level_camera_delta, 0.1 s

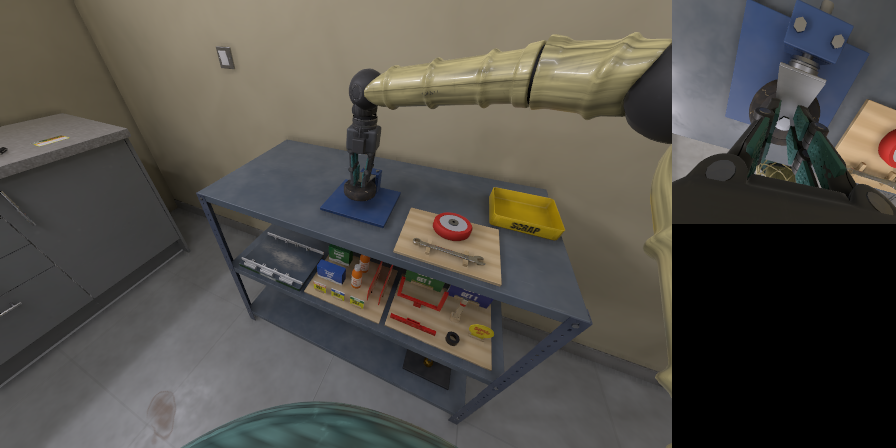R 73 356 641, 0 100 0, 92 0 -38, 20. Camera 467, 0 64 77, 100 0 0

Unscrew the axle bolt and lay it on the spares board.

R500500499500555500500
